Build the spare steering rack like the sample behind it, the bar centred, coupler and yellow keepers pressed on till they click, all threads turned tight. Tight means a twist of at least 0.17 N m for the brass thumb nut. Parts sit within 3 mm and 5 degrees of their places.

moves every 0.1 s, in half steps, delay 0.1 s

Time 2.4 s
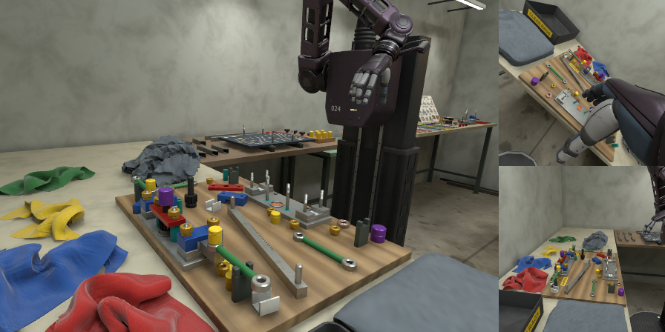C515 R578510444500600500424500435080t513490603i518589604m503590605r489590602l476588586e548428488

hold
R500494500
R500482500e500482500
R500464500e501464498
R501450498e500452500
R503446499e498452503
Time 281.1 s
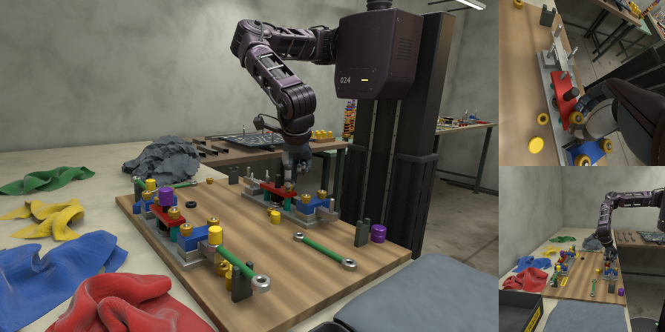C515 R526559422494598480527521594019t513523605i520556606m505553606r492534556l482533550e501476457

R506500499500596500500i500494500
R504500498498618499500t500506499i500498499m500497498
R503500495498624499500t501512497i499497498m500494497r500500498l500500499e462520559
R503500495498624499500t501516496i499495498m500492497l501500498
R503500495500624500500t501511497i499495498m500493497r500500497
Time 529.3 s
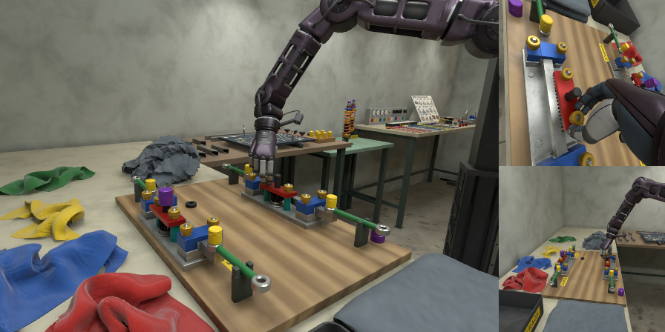C515 R514559437503598521484521403025t513520604i520558605m505558605r492534555l482533550e554458443

hold
hold
Rt500504500i500495500m500495500
R501500498500506500500
R501500498500512500500t500504500i500495500m500495500
R501500498502524501500t500499500i500495500m500494500
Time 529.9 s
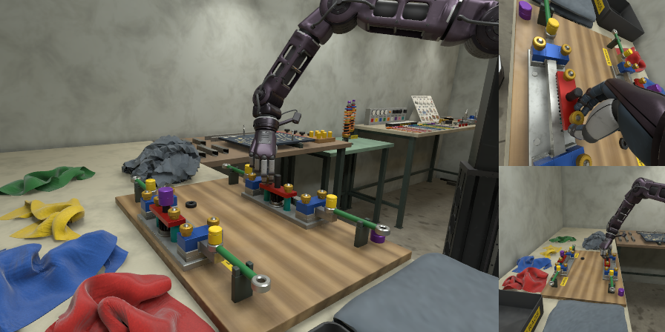C515 R514559437503598520486521403019t513522604i520555605m505554606r492534555l482533550e554459443

R501498498500556500500t499500500i500498500m500499500
R498498499500588500500t501506498i499498499m500497498
R497498501500608500500t502513496i499497498m500496497r500500498l501500498
R499498502500612500500t503516496i499495498m500494497
R499498502500606500500i499494498r500500497
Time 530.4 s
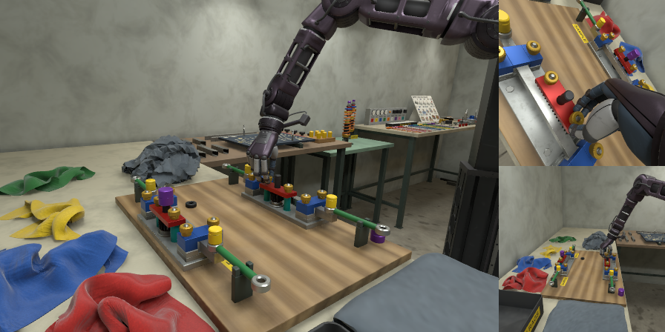C515 R514559436513598516438521424016t512523604i520552605m505552605r492534555l482533549e555455444

R501498503500598500500t502515496m500494498l500500498e530508558
R502498501502600501500r500500498e533522565
R502500501502606501500r500500498l500500498
R502498501502610501500r500500498l500500498
R502498501502612501500
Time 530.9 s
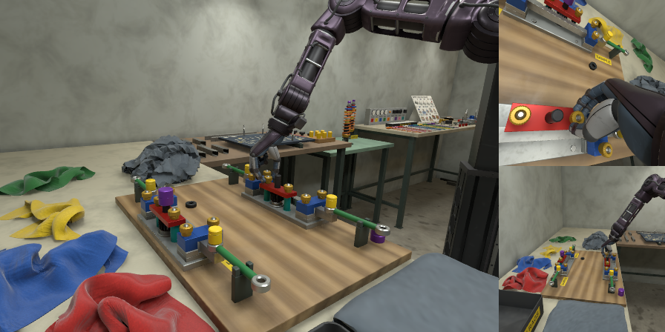C515 R514559437521598499402521501015t512524604i520552605m506552605r492534551l482533546e562457456

R502498501502612501500m499493497r500500498l500501498
R502500501500614500500
R503500502500614500500
R504498500500614500500r500501499l500501499
R504498500500614500500
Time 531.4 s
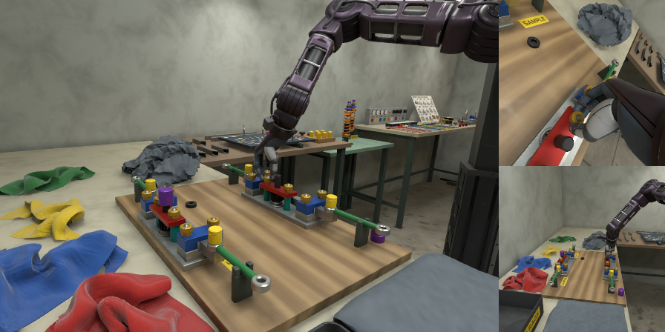C515 R514559437511598483445521581015t512524604i520552605m505552605r492534549l482534544e559462455

R506498499500614500500
R504498498502586501500
R504498498502542501500r499501499
R501498498500512500500
hold
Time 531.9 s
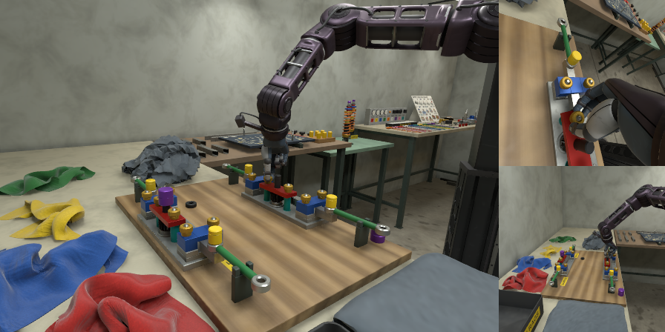C515 R515559437496598480517520596015t512524604i520552605m505552605r492535548l482535543e556467450

hold
R501498498500496500500t502510497i499495498m500496498
R501498498500484500500t501503500i500499500m500499500
R500498500500450500500t500499500i500501500m500501500
R498498499500412500500t500496500i500503500m500503500e514482520
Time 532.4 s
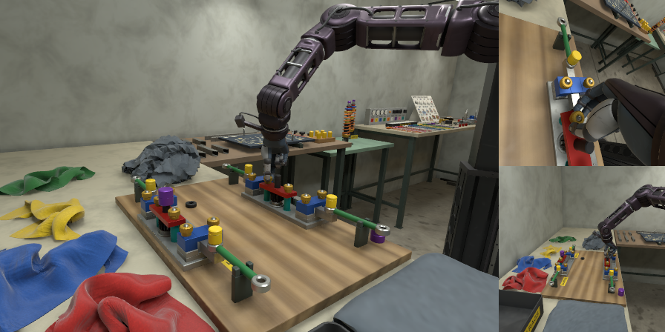C515 R515559437497598480514520597016t513524604i520553605m505552605r491535547l482535543e556467450

R497500498500390500500i500503500m500503500
R498500496500386500500
R499498497500386500500i500502500m500503500r500500501l500500501
R500498496500384500500i500502500r500500503l501498502
R500498496500386500500r500499503l501498503e516480517
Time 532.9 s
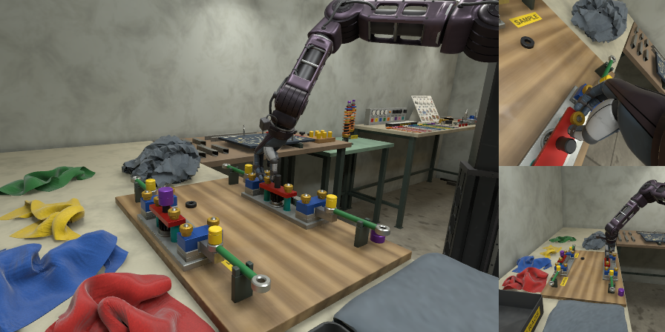C515 R514559437514598485435520574023t513520604i520556605m505556605r491535547l482535543e560461455

R500500496500386500500m501501500r500499506l500499503
R501498494500386500500r500499504
R503500495500386500500r500500504l500500501
R501498494500402500500l500500501
R501498494499420502500l500500501
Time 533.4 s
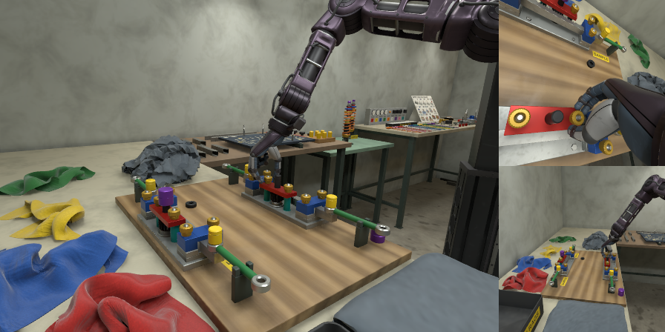C515 R514559437521598503403521488025t513520604i520558605m506558605r492534554l482533547e561456456

R502500492500430500500r500500501l500500501
R504500493500422500500l500500501
R506500494501404498500l501500501
R507500497498392499500l501500501
R508500498499388497500
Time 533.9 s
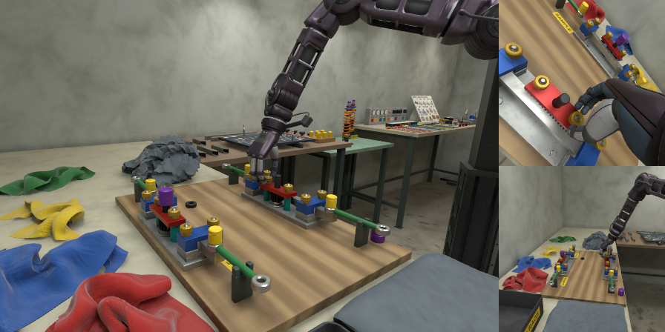C515 R514559436513598517436521426025t513520604i520558605m506558605r492534555l482533548e555454444

R507498500500412500500l500500501
R504498500500454500500
R503498499500488500500
hold
R502500497
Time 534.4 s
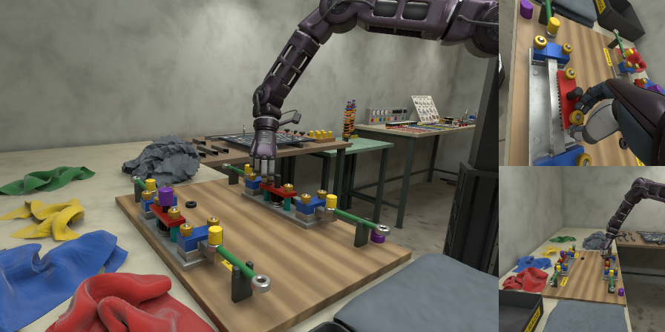C515 R514559437502598521488521403025t513520604i520558605m506558605r492534556l482533549e553459443

Rt500504500i500496500m500495500
R501500498500504500500
R501498498500506500500t500504500i500496500m500495500
R501498498500512500500t500504500i500495500m500495500
R501498498500526500500t500499500i500497500m500499500
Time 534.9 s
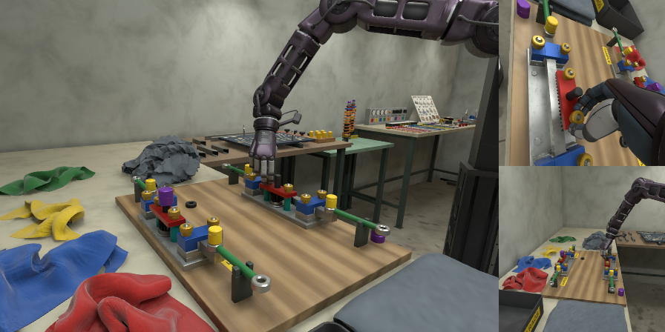C515 R514559437503598521485521403018t513523604i520554605m506554606r492534556l482533549e553459443

R501500498500558500500t500505499m499497499r500500499
R500498500500590500500t502512496i499497498m499495497r500500497l500500498
R499498502500610500500t503516495i498495498m499493497
R499498502500612500500m500494497l501500498
R500498500500608500500i499493498m500493497r500500498l501501498
